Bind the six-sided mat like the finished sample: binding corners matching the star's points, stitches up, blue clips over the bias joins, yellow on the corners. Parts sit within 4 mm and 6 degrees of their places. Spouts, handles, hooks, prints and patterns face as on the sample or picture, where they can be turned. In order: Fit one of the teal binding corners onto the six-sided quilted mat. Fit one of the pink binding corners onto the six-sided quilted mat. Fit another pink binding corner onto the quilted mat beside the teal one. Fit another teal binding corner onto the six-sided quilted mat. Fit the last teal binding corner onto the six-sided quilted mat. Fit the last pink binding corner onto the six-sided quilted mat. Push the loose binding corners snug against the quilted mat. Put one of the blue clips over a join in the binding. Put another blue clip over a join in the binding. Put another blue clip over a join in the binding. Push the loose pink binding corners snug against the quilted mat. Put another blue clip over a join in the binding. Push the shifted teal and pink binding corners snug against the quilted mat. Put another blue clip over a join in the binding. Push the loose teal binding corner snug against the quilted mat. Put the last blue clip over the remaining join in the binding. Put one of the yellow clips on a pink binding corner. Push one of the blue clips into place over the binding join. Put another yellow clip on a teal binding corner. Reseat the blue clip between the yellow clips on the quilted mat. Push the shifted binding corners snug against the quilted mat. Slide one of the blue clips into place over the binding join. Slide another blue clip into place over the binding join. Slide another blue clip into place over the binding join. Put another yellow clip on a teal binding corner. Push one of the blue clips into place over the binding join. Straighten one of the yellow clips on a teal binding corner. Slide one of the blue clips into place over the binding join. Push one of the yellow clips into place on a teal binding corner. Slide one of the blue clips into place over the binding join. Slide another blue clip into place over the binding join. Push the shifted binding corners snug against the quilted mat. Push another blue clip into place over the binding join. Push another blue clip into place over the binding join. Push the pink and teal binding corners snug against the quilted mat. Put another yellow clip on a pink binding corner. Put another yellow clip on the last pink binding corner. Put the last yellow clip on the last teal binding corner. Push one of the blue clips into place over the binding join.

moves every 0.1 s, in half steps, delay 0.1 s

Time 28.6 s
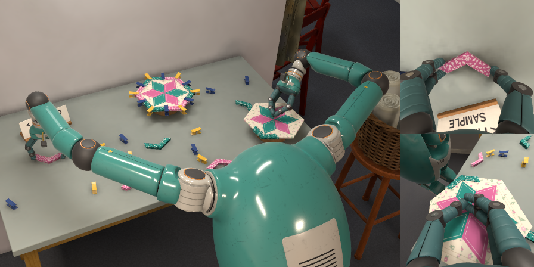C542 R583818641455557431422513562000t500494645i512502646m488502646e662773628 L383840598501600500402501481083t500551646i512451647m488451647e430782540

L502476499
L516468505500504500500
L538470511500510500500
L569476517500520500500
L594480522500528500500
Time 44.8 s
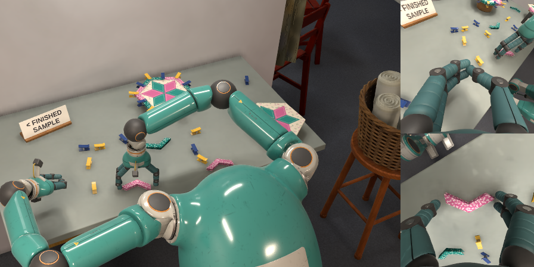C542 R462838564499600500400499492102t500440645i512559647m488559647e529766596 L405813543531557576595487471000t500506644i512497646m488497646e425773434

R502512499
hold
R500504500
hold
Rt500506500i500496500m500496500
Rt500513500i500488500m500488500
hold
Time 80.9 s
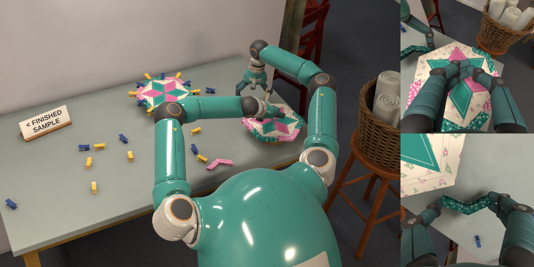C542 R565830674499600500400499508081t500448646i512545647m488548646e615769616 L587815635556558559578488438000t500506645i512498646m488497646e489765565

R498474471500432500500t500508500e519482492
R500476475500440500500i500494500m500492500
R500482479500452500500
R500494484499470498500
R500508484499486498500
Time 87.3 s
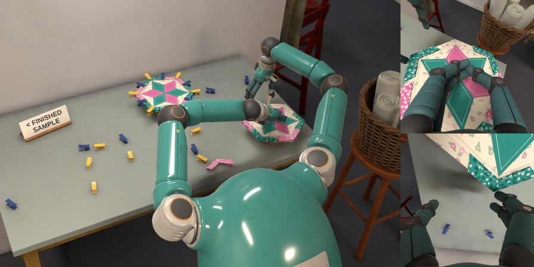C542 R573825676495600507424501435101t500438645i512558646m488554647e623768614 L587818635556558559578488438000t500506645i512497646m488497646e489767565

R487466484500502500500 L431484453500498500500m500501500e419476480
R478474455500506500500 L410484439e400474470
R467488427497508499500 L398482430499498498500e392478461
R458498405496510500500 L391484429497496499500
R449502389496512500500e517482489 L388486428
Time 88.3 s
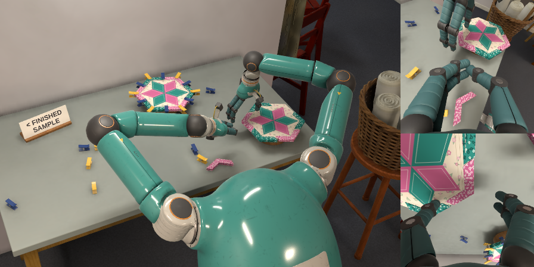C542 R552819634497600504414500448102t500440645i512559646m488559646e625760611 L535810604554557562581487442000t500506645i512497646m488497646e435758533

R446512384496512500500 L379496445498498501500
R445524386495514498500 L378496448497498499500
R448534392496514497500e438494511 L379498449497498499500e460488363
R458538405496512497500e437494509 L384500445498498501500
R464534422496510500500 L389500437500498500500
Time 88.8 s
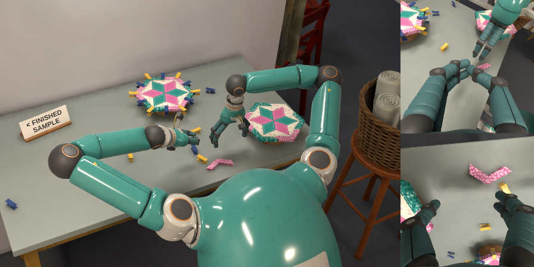C542 R539824607499600502409499458102t500440645i512559646m488559646e614759613 L505810591552558563582487444000t500506645i512497646m488497646e422756504

R476528447 L396502425500498500500
R487520471498502501500 L399506414500498500500
R496510488 L410506405
R499504498 L421508400500498500500e538556352
L437510405e547558368
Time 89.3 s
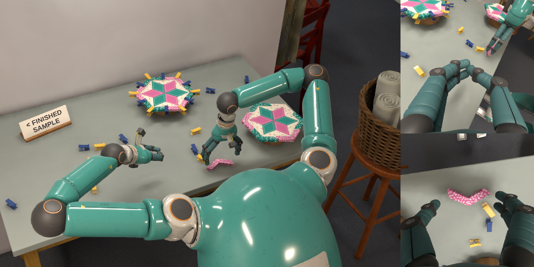C542 R533831594499600500408499462102t500440645i512559646m488559646e605759615 L477810571550557565584487447000t500506645i512497646m488497646e421767463

L452512415e549556394
L469512439498500501500
L482510462
L493506483
R500500500 L495502496
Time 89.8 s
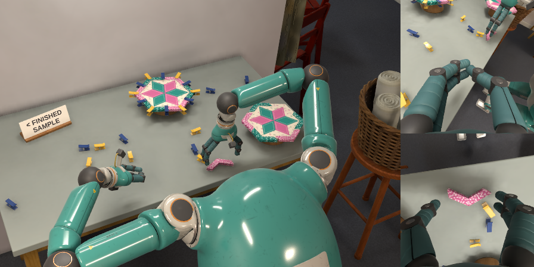C542 R533831594499600500408499462102t500440645i512559646m488559646e605759615 L465813552549557566585487448000t500506645i512497646m488497646e431779438

hold
hold
hold
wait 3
R501510497
R501522497
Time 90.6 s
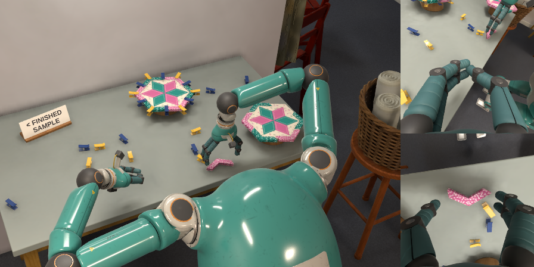C542 R533831594499600500408499462102t500440645i512559646m488559646e605759615 L465813551549557566584487448000t500506645i512497646m488497646e432779438

R501534497499498498500
R501538497
R500534500
R500522500
R500512500
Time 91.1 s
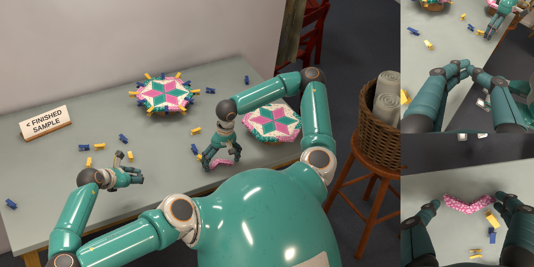C542 R533839593499600499408499461102t500440645i512559646m488559646e603764616 L465813551549557565584487448000t500506645i512497646m488497646e432779438

hold
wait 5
Rt500507500i500494500m500494500
Rt500511501i500493501m500493501
Rt500506501i500496501m500496501
Rt500509501i500494501m500494501
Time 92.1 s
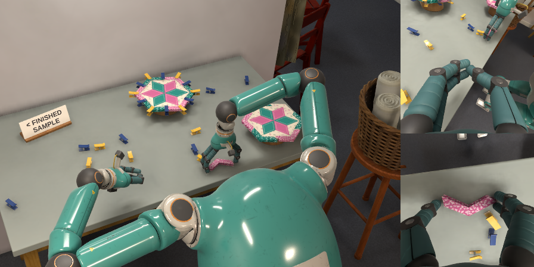C542 R533839593499600500408499461097t500442645i512556646m488556646e603764616 L465813551549557566584487448000t500506645i512497646m488497646e432779438

Rt500510501i500493501m500493501
hold
Rt500509501i500493501m500493501
Rt500508500i500494500m500494500
hold
Rt500508500i500494500m500494500
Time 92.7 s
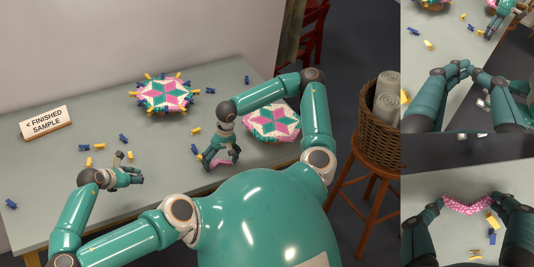C542 R533839593499600500408499461086t500449646i512552647m488552647e603764616 L465813551549557566584487448000t500506645i512497646m488497646e432779438

Rt500508500i500493500m500493500
hold
Rt500503500i500497500m500497500
Rt500499500i500501500m500501500
Rt500498500i500503500m500503500
Rt500496500i500505500m500504500
Rt500495500i500506500m500506500
Rt500491500i500507500m500508500
Rt500491500i500508500m500509500
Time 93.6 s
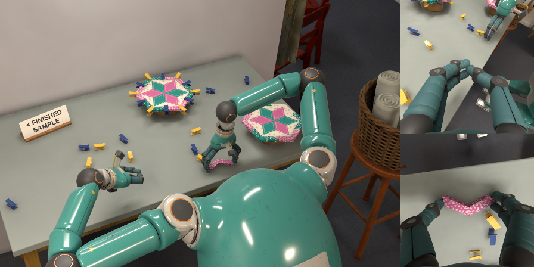C542 R533839593499600500408499461092t500446645i512556647m488555646e603764616 L465813551549557566584487448000t500506645i512497646m488497646e432779438

Rt500491500m500508500
hold
Ri500501500
Ri500499500m500501500
Rt500499499m500499500
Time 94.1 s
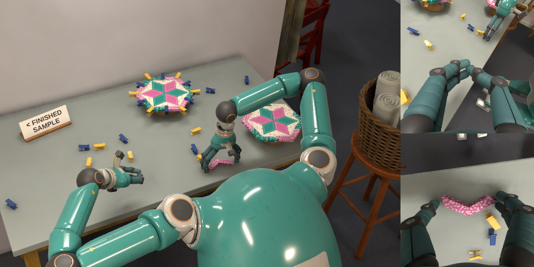C542 R533839593499600500408499461107t500437645i512561646m488562647e603764616 L465813551549557566584487448000t500506645i512497646m488497646e432779438

Rm500499500
Rt500505501i500497501m500497501
Rt500510501i500494501m500494501
Rt500513502i500492502m500492502
Ri500492501
Rm500494501
R503494501t500506501i500496501
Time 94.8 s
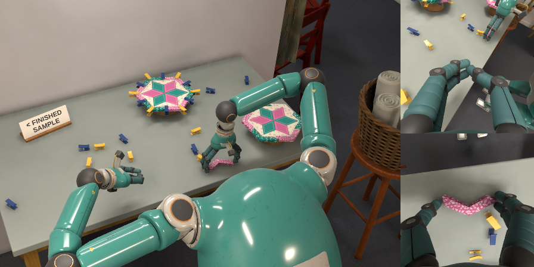C542 R533839593499600500408499461097t500443646i512556647m488558647e603764616 L465813551549557566584487448000t500506645i512497646m488497646e432779438

R500474500t500504500i500498500m500497500
R500458500t500499500i500501500e507474492
R500454500t500492499i500506499m500504499
R500468500
R500486500i500504499
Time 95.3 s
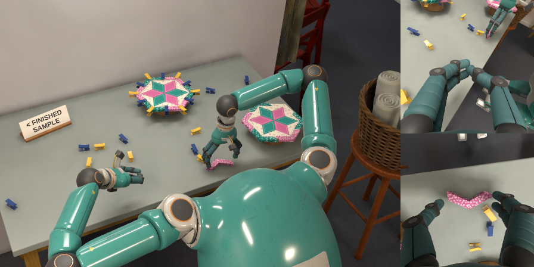C542 R533832593499600500408499461092t500446646i512555647m488556647e605760615 L465813551549557566584487448000t500506645i512497646m488497646e432779438

hold
R500500500
hold
hold
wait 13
R500510500
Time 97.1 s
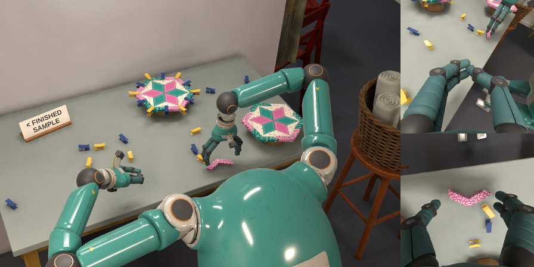C542 R533830593499600499408499461101t500440646i512559646m488559647e605759615 L465813551549557565584487448000t500506645i512497646m488497646e432779438

R500524500
R500536500
R500540500
R500534500
R500524500
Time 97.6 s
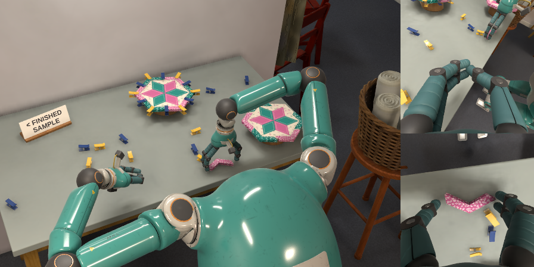C542 R533838593500600499408499461101t500440646i512559646m488559647e604763616 L465813551549557565584487448000t500506645i512497646m488497646e432779438

hold
hold
Rm500501500
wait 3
Rt500501500i500499500m500499500
Rt500510500i500490500m500491500
Rt500512500i500488500m500488500
Rt500510501i500494501m500494501
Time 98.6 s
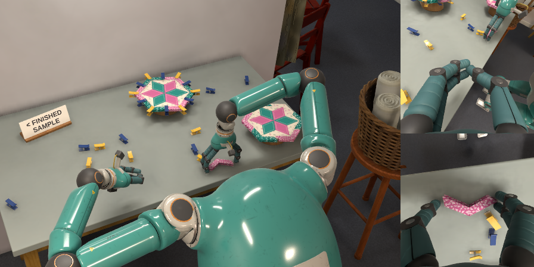C542 R533839593499600500408499461100t500440645i512558646m488558646e603764616 L465813551549557566584487448000t500506645i512497646m488497646e432779438

Rt500503501
Rt500506501i500496501m500496501
Rt500508500i500494500m500494500
Rt500508500m500494500
Rt500509500i500493500m500492500
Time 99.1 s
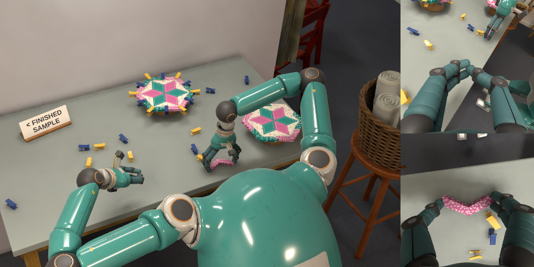C542 R533839593499600500408499461085t500449646i512550647m488551647e603764616 L465813551549557566584487448000t500506645i512497646m488497646e432779438

Rt500509500i500492500m500492500
hold
Rt500509500m500491500
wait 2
Rt500510500i500492500
hold
R503496501
R503480501
R500450500
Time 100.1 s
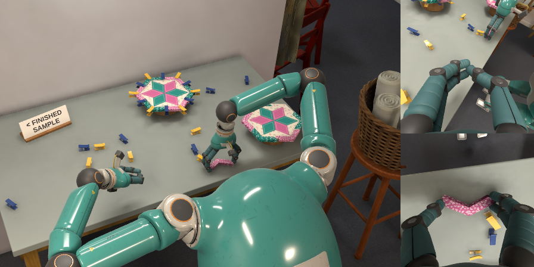C542 R533839593499600499408499461082t500450645i512548646m488549646e604764616 L465813551549557565584487448000t500506645i512497646m488497646e432779438

R498426501e511460487
R500414500e512456484
R500412500e512460484
R500428500500500500500e507470487
R500454500e504480491
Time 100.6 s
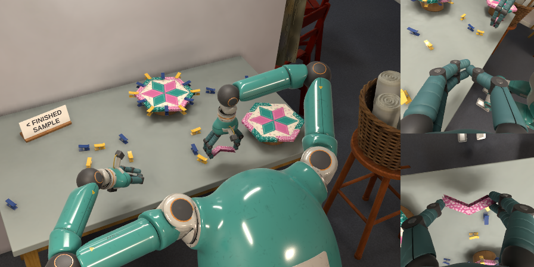C542 R533818593499600500408499461082t500450645i512547646m488549646e607754612 L465813551549557565584487448000t500506645i512497646m488497646e432779438

R500478500
R500492500
hold
hold
hold
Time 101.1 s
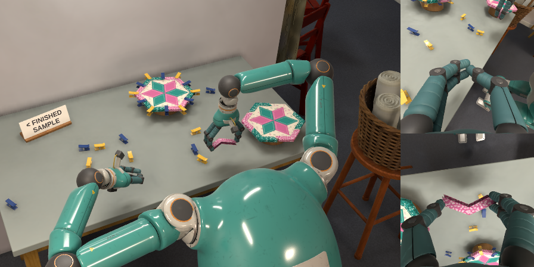C542 R533814593499600500408499461082t500450645i512547646m488549646e607752612 L465813551549557566584487448000t500506645i512497646m488497646e432779438

hold
B504497500
B512491500
B522483500
B531476500
B537471500
B540468500
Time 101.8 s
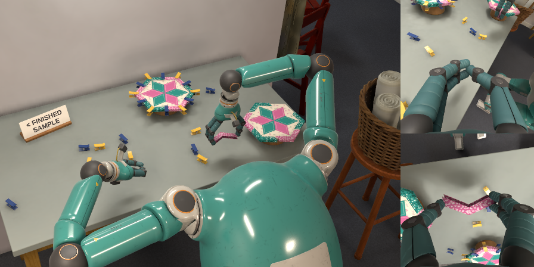C542 R535814603499600500408499461082t500450645i512547646m488549646e609752622 L467813561549557566585487448000t500506645i512497646m488497646e434779448

B540469500
B536472500
B529477500
B520484500
B510492500
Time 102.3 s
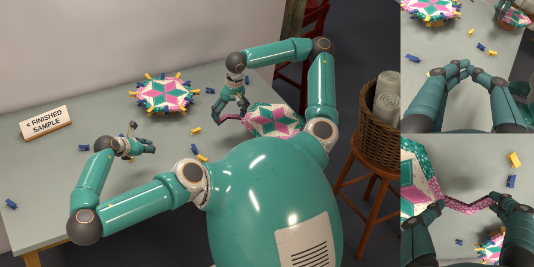C542 R541814630499600499408499461082t500450645i512547646m488549646e615752649 L472813588549558565584487448000t500506645i512497646m488497646e440779475

hold
hold
hold
hold
hold
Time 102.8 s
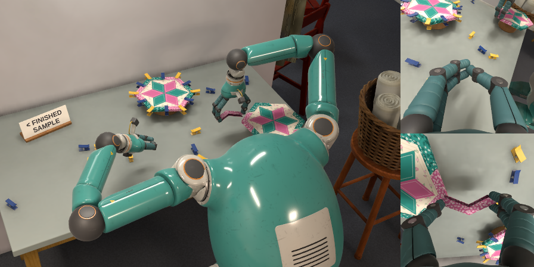C542 R541814631499600500408499461082t500450645i512547646m488549646e615752650 L473813589549557566584487448000t500506645i512497646m488497646e440779476

hold
hold
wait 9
R501500502 L501500502
R510496506500504500500 L504496512
R521492514500510500500 L510490527
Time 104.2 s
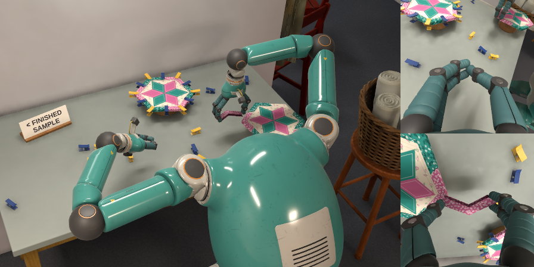C542 R542814631499600500408499461082t500450645i512547646m488549646e615752650 L473813589549557565584487448000t500506645i512497646m488497646e440779476

R542492527502520499500 L523486551500502500500
R563494541504530498500 L537484573
R583498553504538498500 L554484591500502500500
R594504560504542498500e598512474 L569484602501502502500
R601510566504546498500e598514467 L584486600501502502500
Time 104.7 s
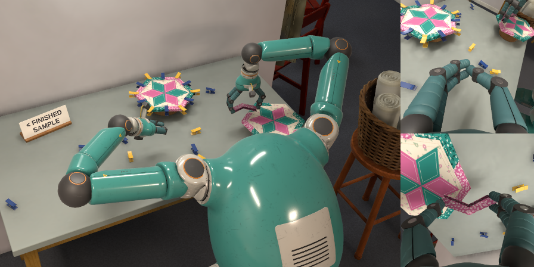C542 R560813643500600502401500490082t500450645i512547646m488549646e635754646 L485809610550558564583487446000t500506645i512497646m488497646e428767503

R601514564504546498500 L594490590500502500500
R600518562505544497500 L602492575500502500500e509444643
R600522562505546497500 L613496562500504500500
R594522560504544500500 L621498546e528470632
R588526557504540500500 L625500537502502499500e533496632
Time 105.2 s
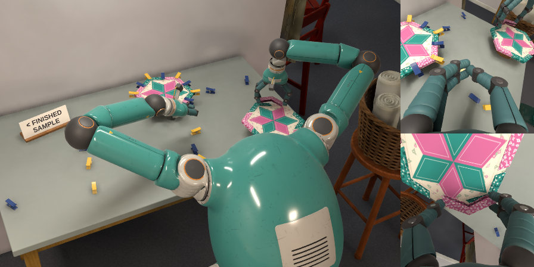C542 R587817660503600505405501532082t500450645i512547646m488549646e657761636 L514807628553558562581487443000t500506645i512497646m488497646e431754542

R569530544504532500500 L626502527502502499500e541508630
R546534530504522500500 L627502520502502499500e552512626
R517530511 L629506516502502499500e568514625
R496522497502504499500 L629510516e584514621
R491510496 L628512517500502500500e595518612
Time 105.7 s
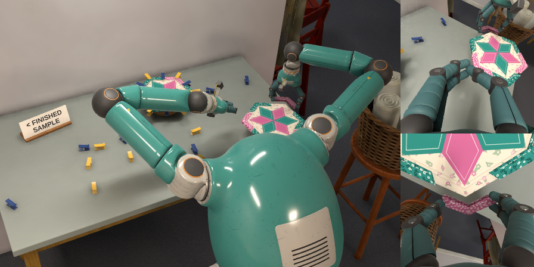C542 R597825667504600507412500548082t500450645i512547646m488549646e663764632 L549809633554558561580487441000t500506645i512497646m488497646e448757575

L628514517500504500500e604520600
R499500498 L625518517502504499500e607518585
L620520515
L597520511502502499500
L572524507500502500500
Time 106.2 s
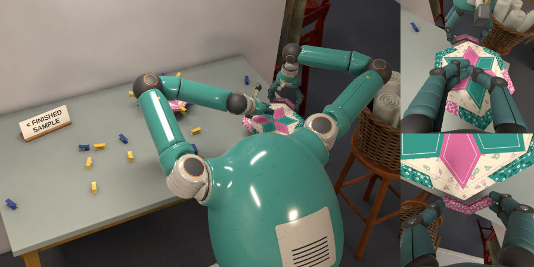C542 R596825666504600507412500548082t500450645i512547646m488549646e663764632 L581814637556557560578487439000t500506645i512497646m488497646e475762597

L539526504500502500500
L514524501e516514509
L500514500
L499506498
hold
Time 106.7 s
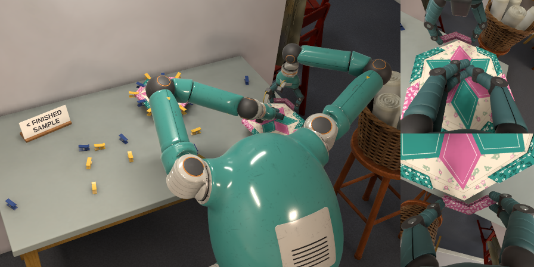C542 R596825666504600507412500548082t500450645i512547646m488549646e663764632 L586818638557557559578487438000t500506645i512497646m488497646e480766600

hold
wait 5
R496498500 L497512504
R490496499502500499500 L494524506
R487496498 L496524505
R488498495 L498516501
